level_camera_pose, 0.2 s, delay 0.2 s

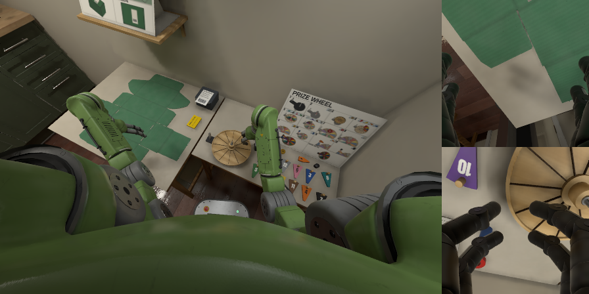R 159 678 360, 1 99 15, -100 0 6, 29, tips 19 -22 147, 18 22 146, -18 22 146, -18 -22 147. L -455 643 341, 0 100 0, 81 0 58, 126, tips 18 74 147, 18 -74 147, -18 -74 147, -18 74 147. Base. Camera 789, 0 90 43, 100 0 0
R540669340501599515400500506029t500500500i500500500m500500500r500500500 L386661335500600500581500558126t500500500i500500500m500500500r500500500 B500500500

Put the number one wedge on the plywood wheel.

R563677335500600505400500501028r500500499
